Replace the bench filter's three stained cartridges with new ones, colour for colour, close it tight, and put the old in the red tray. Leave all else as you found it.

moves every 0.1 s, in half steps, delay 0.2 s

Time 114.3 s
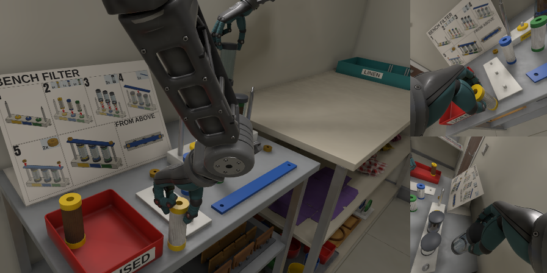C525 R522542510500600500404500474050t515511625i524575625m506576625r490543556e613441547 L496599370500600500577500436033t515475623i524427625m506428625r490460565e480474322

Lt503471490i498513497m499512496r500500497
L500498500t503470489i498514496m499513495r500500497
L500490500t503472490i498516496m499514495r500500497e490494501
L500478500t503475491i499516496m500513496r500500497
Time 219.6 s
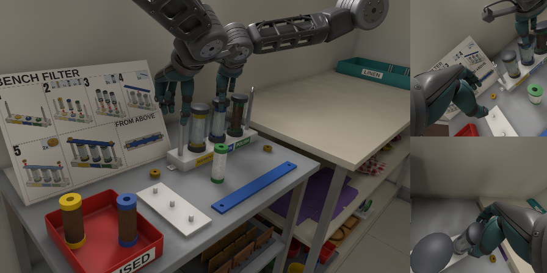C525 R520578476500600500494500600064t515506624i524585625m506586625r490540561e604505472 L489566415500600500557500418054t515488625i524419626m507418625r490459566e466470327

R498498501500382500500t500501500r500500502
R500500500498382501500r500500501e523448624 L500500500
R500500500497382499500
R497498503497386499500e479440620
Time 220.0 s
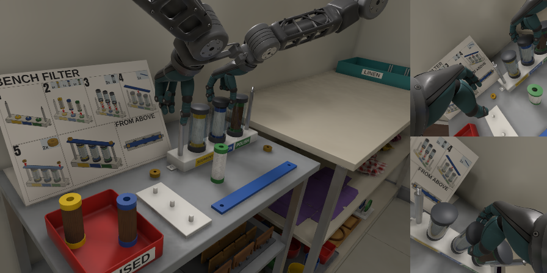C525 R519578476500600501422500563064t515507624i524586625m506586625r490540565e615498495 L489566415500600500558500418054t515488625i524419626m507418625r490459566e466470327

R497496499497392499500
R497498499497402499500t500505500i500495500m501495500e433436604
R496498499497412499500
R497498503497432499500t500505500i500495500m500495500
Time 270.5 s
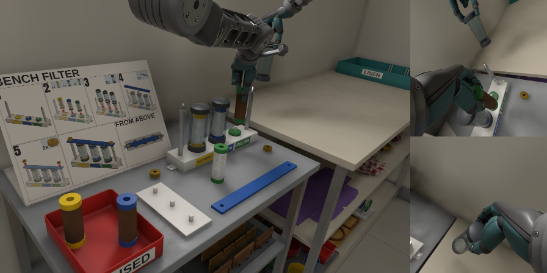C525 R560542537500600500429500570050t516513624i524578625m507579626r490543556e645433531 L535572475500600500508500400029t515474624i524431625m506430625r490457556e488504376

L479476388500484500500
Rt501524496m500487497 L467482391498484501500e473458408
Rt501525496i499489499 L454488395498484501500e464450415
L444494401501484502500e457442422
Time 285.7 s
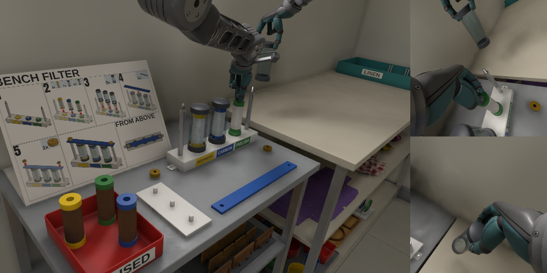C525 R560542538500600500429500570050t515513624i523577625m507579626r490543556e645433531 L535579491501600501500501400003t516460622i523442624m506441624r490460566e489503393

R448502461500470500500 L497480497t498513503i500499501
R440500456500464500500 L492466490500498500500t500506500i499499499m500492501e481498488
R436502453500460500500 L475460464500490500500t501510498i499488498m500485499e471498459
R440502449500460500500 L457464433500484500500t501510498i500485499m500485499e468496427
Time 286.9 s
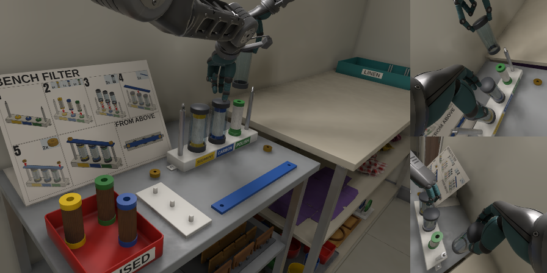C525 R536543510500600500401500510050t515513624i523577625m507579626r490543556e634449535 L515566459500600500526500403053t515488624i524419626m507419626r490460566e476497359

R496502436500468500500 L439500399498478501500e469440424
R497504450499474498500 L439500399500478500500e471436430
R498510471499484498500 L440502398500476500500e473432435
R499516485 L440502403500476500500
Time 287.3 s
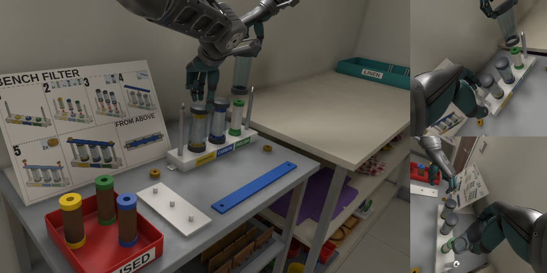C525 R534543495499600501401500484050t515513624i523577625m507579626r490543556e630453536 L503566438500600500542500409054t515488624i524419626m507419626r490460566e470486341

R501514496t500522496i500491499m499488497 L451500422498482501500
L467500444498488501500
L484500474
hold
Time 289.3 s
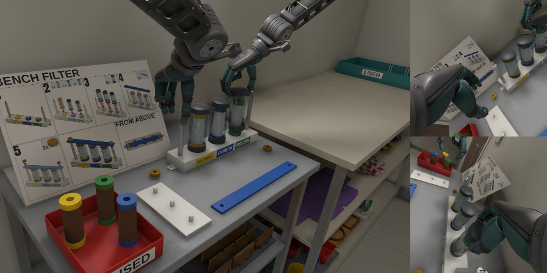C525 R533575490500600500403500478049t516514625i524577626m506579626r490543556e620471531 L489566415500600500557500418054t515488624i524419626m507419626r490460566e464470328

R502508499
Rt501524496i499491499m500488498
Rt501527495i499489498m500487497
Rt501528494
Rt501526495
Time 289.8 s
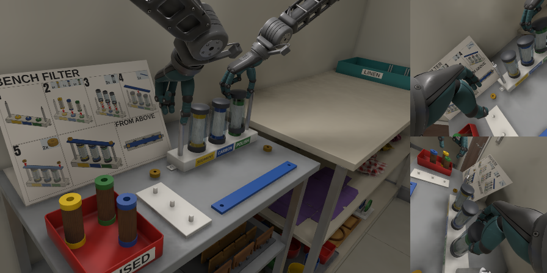C525 R533576490500600500403500477049t516513624i524577625m506578625r490543556e620472530 L489566416500600500557500418054t515488624i524419626m507419626r490460566e464470328

R501500502
R501492502
Rt501524496i498491499m500488497
Rt502522496
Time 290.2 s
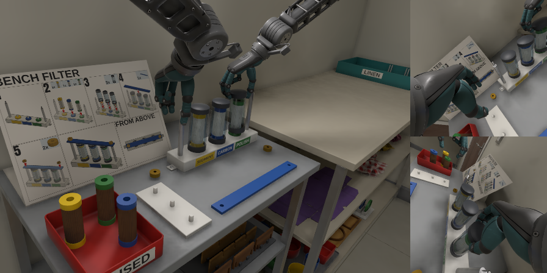C525 R533576490500600500403500478049t515514624i524577625m506578625r490543556e620472530 L489566416500600500557500418054t515488624i524419626m507419626r490460566e464470328

Rt502521497i499492499m500489498
hold
R502498499t501520497
R498500501
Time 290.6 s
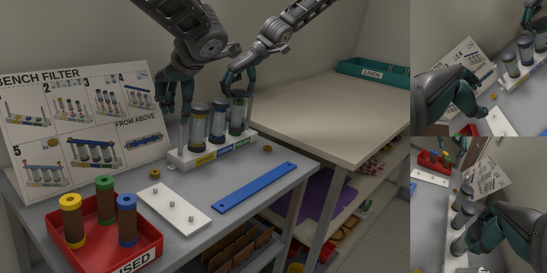C525 R533575490500600500403500478049t516514624i524577625m506579626r490543556e620472530 L489566415500600500557500418054t515488624i524419626m507419626r490460566e464470328

R494504500t501519497
R491508499m500489497
R494512500
R498512501
R501512502t501521497i498492499
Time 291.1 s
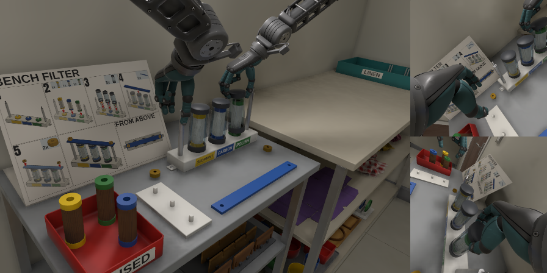C525 R532576490500600500403500478049t516514624i524577625m506579626r490543556e619472530 L489566416500600500557500418054t515488624i524419626m507419626r490460566e464470328

Rt501525496i498490499m500488498
Rt501527495m500487497
Rt501528495i499489499
Rt501526495i499489498
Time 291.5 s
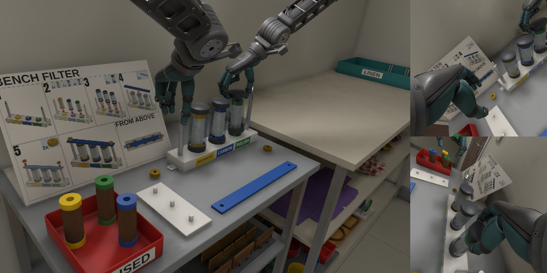C525 R531576490500600500403500478049t516513624i523576625m506578625r490543556e618473530 L489566416500600500557500418054t515488624i524419626m507419626r490460566e464470328

Rt501524496m500487497
R502502499t501522496i499491498m500488497
R502496499i499492499m500489497
R502492499
hold
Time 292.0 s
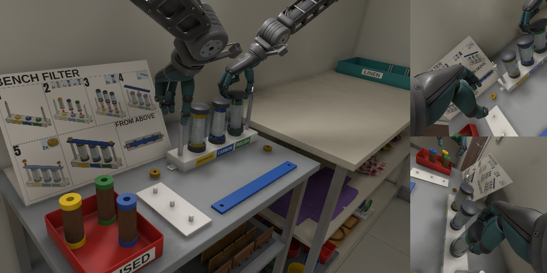C525 R531577490500600500403500478049t515513624i524577625m506578625r490543556e619473530 L489566416500600500557500418054t515488624i524419626m507419626r490460566e464470328

Ri498491499
hold
hold
hold
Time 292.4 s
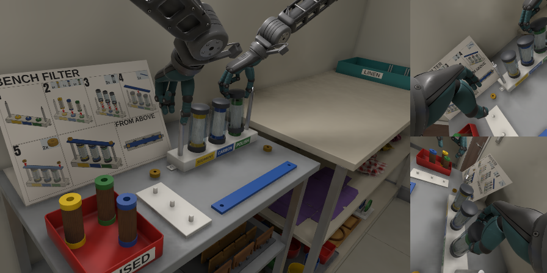C525 R532576490500600500403500478049t516514624i524577625m506579625r490543556e619472530 L489566416500600500557500418054t515488624i524419626m507419626r490460566e464470328

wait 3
R498502501
R496506499
R496510499
R499510498
R502508499
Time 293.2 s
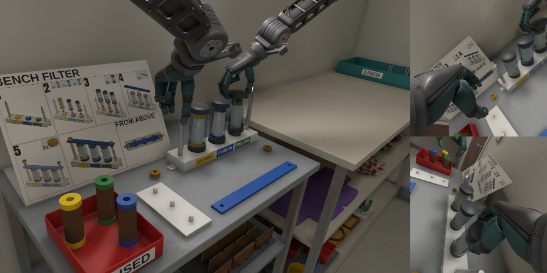C525 R531576491500600500403500478049t516514624i523577625m506579625r490543556e618473530 L489566416500600500557500418054t515488624i524419626m507419626r490460566e464470328

hold
R500508500t500523496i499490498m501488497
Rt500524495
Rt500524496
R502504499t500525496
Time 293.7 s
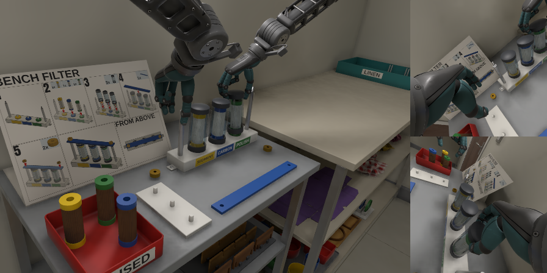C525 R531577490500600500403500478049t515513624i523577625m506578625r490543556e618473530 L489566416500600500557500418054t515488624i524419626m507419626r490460566e464470328

R502496499
R502492499
hold
Rt502524496i499491499
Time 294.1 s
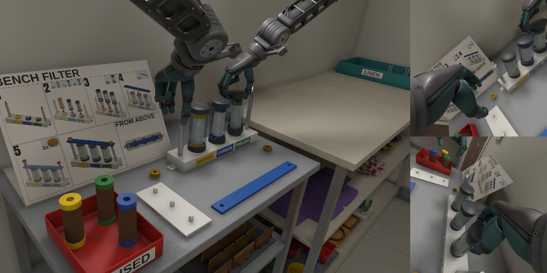C525 R531577490500600500403500478049t514513624i524576625m507578625r490543556e618473530 L489566415500600500557500418054t515488624i524419626m507419626r490460566e464470328

hold
hold
R499504503t503523496
R498508501
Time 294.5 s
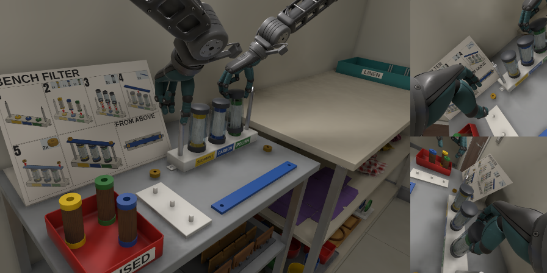C525 R531576490500600500403500478049t514514624i524577625m507579625r490543556e619473530 L489566415500600500557500418054t515488624i524419626m507419626r490460566e464470328

R498510501
R499508498t502522497
R500508500
hold
Rt502524496
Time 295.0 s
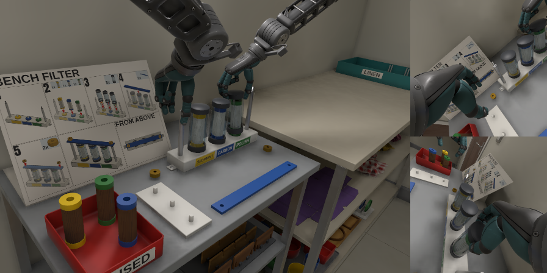C525 R531577490500600500403500478049t515513624i524577625m507578625r490543556e618473530 L489566416500600500557500418054t515488624i524419626m507419626r490460566e464470328

Rt502525496
hold
R503504501
R503498501499500503500
R509494501499500509500
R519492500500500519500
R525486499500498519500
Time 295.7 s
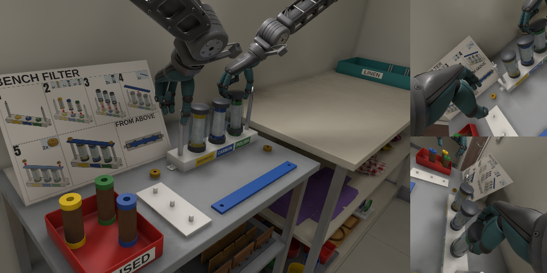C525 R531577490500600500403500478049t516513624i524577625m507578625r490543556e618473530 L489566416500600500557500418054t515488624i524419626m507419626r490460566e464470328

R519480500500498513500t501523496
R505466502501500508500
R502454499
R502438499t501522497m500489498
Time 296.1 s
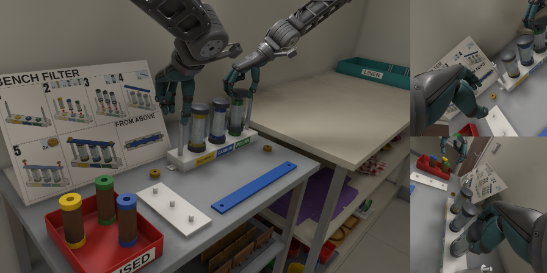C525 R534574490489599500403489477049t516514624i524577625m507579625r490543556e627472526 L489566415500600500557500418054t515488624i524419626m507419626r490460566e464470328

R499422503
R500412500i498491499
R501410497497500499500t501521497e511442530
R500418500t501520497i498492499
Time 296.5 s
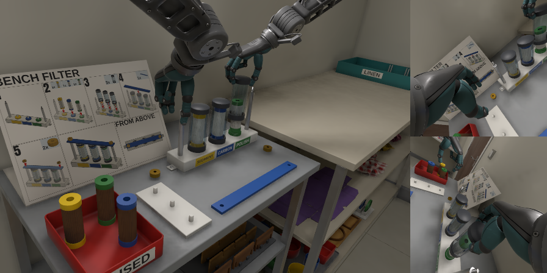C525 R534562491487599501403488477049t516514625i524577625m507579626r490543556e631465528 L489566416500600500557500418054t515488624i524419626m507419626r490460566e464470328

R499434503t501519497i499492499
R500458500500500500500m500489498
R499480498
hold
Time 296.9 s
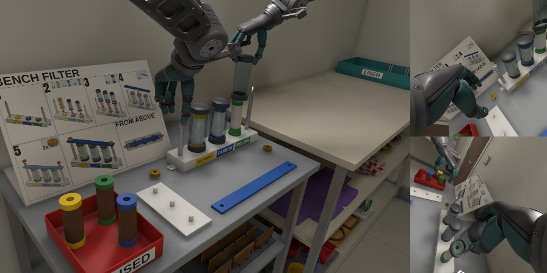C525 R535546491488599500403488477049t516514625i523577625m507579626r490543556e634455533 L489566416500600500557500418054t515488624i524419626m507419626r490460566e464470328

hold
hold
R500500519500510500500t501517497i499493499m500490497 L510500516500502500500t500487500i500512500m500513500
R501498540500520500500 L521502535500508500500
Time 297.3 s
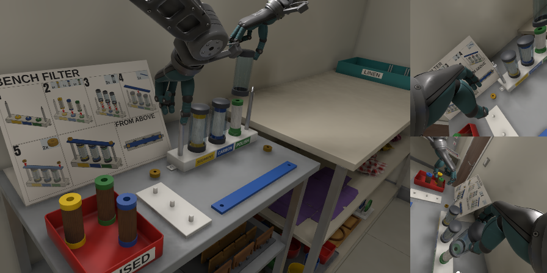C525 R535543490488599500403488477049t516514625i524577625m507579626r490543556e634453533 L489566415500600500557500418054t515488624i524419626m507419626r490460566e464470328

R503498563500530500500 L537504563500514500500t500488500i500513499m500513499
R505498573502536499500t501521497i499491499m499489498 L546504581500520500500t500490500i500509500
R508498578502540499500t501524496i499490499m499488497 L554504593502522499500t500492500i500505500m500506500e523564558
R512496576502540499500 L556504597502522499500t500497500i500505500m500505500e522562567
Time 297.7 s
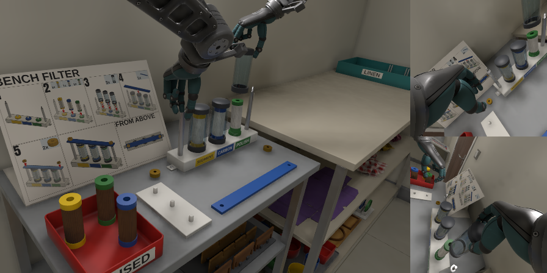C525 R535543499488599501401488492049t516513624i524577625m507579626r490543556e636452533 L494567424500600500552500414026t515474624i524433625m507433625r490460566e466475331

R517496572500540500500t501523496 L556504597500522500500i500502500m500501500e524560572
R522496569501540502500t501522496 L556504597500522500500t501491497i499506498m499504498r500500498e525556576
R532498565502540499500 L555504595500522500500t500499500i500501500m500501500r500500499e524552579
R539498561502540499500t501520496i498491498 L557504594500522500500t501492498i499504499m500505499r500500499e523546583
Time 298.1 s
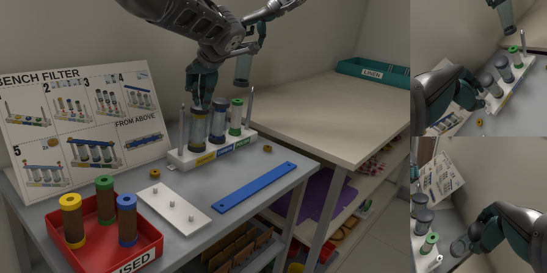C525 R538543514490599505403489520049t516514624i524577626m506579626r490543556e639448532 L505568443500600500538500407016t515469624i524438625m507438625r490460566e471488344

R546498558502540499500t501520497 L558504596500522500500t501486495i499507498m500508497r500500497e523540587
R553498553502540499500m501489498 L556504597502522499500t500503501i500499501m500499501r500500501e524534591
R559496551502540499500t501521497i499491499 L556504597502522499500e524528591
R562496548500538500500t501523496m500488497 L555504595500522500500i501495501m500495502e525522595
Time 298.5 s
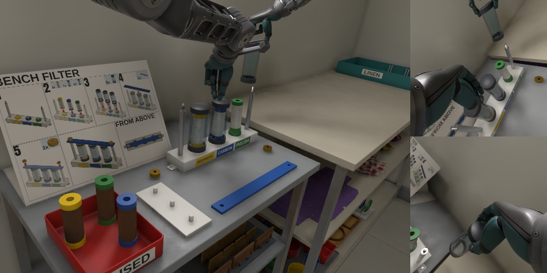C525 R546542527492599508412489546049t516514624i523577625m506579626r490543556e642443531 L517569463500600500523500403000t516457621i523445624m506445623r490460564e476498361

R555498542500532500500 L555504595500522500500e526516597
R543498531502526499500 L551504590500520500500e524508591
R523500517502516499500t500521496 L539504569500516500500
R508500506500506500500 L529504545502512499500
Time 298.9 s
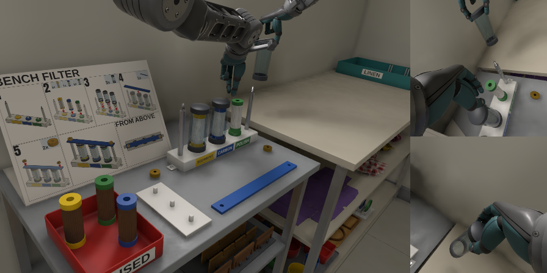C525 R558542536494599510426489566049t516514624i523577625m506579626r490543556e645436531 L528570482500600500508500400013t515467624i524439625m506439625r490460566e481502380

L514516522
L506524511499502498500
L501520504
hold
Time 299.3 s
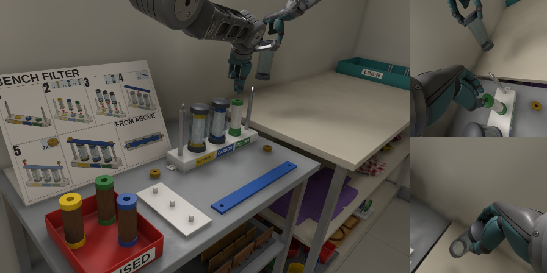C525 R560542538495599511429489570049t515514624i523577625m506579626r490543556e645435530 L533572491500600500500500400013t515467624i524439625m506439625r490460566e485503391

Rt501520497m501489497
hold
hold
L500514500
L502526499
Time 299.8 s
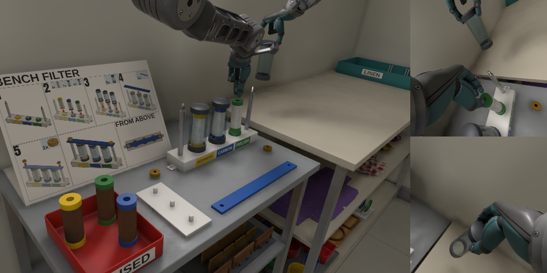C525 R560542538495599511429489570049t515514624i523577625m507579626r490543556e645435530 L533574491500600500500500400013t515467624i524439625m506439625r490460566e486503392

L506530498
L509524497
L504522494
L499528490
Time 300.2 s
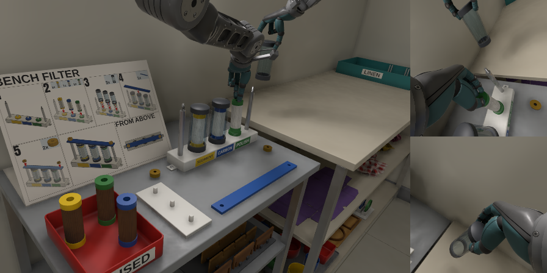C525 R560542538495599511429489570049t515514624i523577625m507579626r490543556e645435530 L534578491500600500500500400013t515467624i524440625m506439625r490460566e488503393

L497524491
L494524489i500500501
hold
hold
R487500488500492500500 L495510493
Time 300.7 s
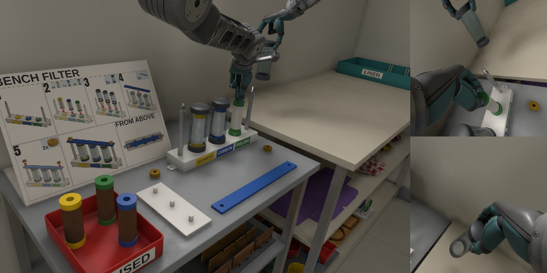C525 R560542538495599511429489570049t515514624i523577625m507579626r490543556e645435530 L535579491501600501500501400013t515468624i524440625m506439625r490460566e489503393

R470500475500480500500 L495496498t500499501i500498501
R450502461500470500500 L495480498i500498500
R439502454500464500500 L490464491t500505500i500493500m500494500e480496490
R438502450500460500500 L477458464501492502500t500518499i500483499m500482500e471496459
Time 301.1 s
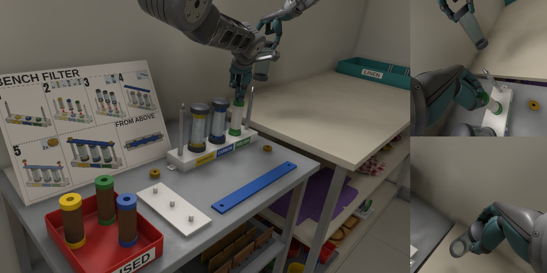C525 R556542534494599510423489563049t515514624i523577625m507579626r490543556e645436531 L535578491500600500500500400013t515467625i524439626m506439625r490460566e489504393

R441502449498460501500 L459462432500484500500t500520499i500482499m500481500e468496427
R450504443498460501500 L448470408500480500500e465492402
R454504442498460501500 L442474402500478500500t500506500i500495500e463484396
R463504439500460500500 L439480399500476500500
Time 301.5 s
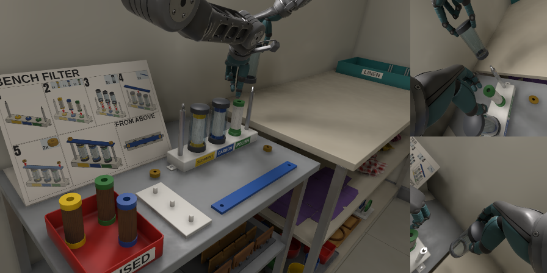C525 R544543524491599508409489540049t515514624i523577625m507579626r490543556e643444531 L529570481500600500507500400048t515484624i524422625m506421625r490460566e484503385

R470504434500460500500 L439486399500474500500
R481502428500460500500 L439494399498474501500
R488502426498460501500 L439498399498476501500e473458408
R494504424498462501500 L439502399500476500500e469450413
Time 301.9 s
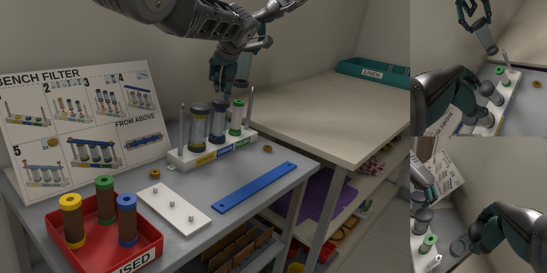C525 R537544511489599506402489513049t515514624i523577625m507579626r490543556e639449531 L517566461500600501524500403054t515488624i524419625m506419625r490460566e477499363

R495504425500462500500 L438502397500476500500e471444417
R496502436500466500500 L440502396498478501500e474440420
R498504452500474500500 L439500399498478501500e474436427
R501512472498486501500 L439500401500476500500e473432435
